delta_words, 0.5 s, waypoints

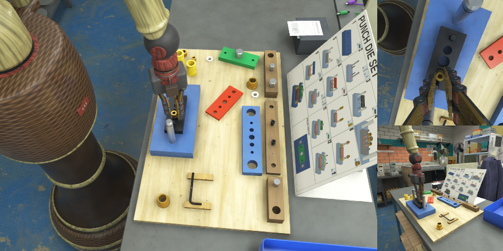R -88 804 574, 1 100 -1, 97 -1 25, 16. Base. Camera 1774, -5 84 54, 100 5 0

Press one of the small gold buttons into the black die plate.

R right 1 down 12 near 1 tipaway 0 close 9 B500500500
